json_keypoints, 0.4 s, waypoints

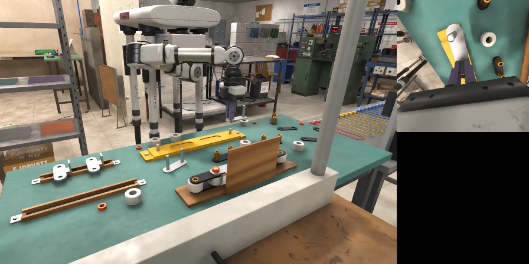R 644 -80 104, 1 0 -100, 98 -19 1, 10. Base. Camera 1289 -702 399, -75 54 -38, 58 81 2
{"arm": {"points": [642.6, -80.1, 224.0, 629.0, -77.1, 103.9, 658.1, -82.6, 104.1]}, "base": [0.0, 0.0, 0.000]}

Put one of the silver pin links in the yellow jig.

{"arm": {"points": [617.7, -173.6, 208.4, 608.5, -173.2, 88.4, 628.7, -174.9, 88.5]}}
